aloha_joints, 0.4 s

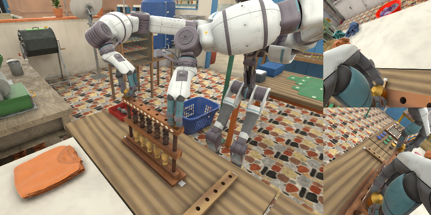R joints 128 47 -101 78 131 -73 -68, 789 -227 283, -1 -1 -100, -6 100 -1, 22, tips 21 35 153, 34 78 154, 9 77 154. L joints 141 26 -117 97 73 -80 104, 818 71 283, 0 1 -100, -85 -53 0, 21, tips 22 -36 152, 33 -78 154, 8 -77 154. Torso joints 436. Base. Camera 1247 396 623, -65 -59 -49, -67 74 0
[2.466, 0.448, -2.036, 1.689, 1.268, -1.391, 1.817, 0.18, 0.022, -0.036, 0.152, 0.033, -0.078, 0.154, 0.008, -0.077, 0.154, 2.236, 0.812, -1.770, 1.367, 2.295, -1.273, -1.192, 0.18, 0.021, 0.035, 0.153, 0.034, 0.078, 0.154, 0.009, 0.077, 0.154, 0.436, 0.000, 0.000, 0.000]

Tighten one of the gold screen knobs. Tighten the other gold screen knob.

[2.454, 0.607, -2.018, 1.753, 1.259, -0.985, 1.175, 0.05, 0.024, -0.064, 0.144, 0.031, -0.064, 0.150, 0.008, -0.065, 0.149, 2.378, 0.934, -1.933, 1.643, 1.995, -0.854, -0.402, 0.06, 0.024, 0.062, 0.144, 0.032, 0.065, 0.150, 0.008, 0.066, 0.150, 0.436, 0.000, 0.000, 0.000]
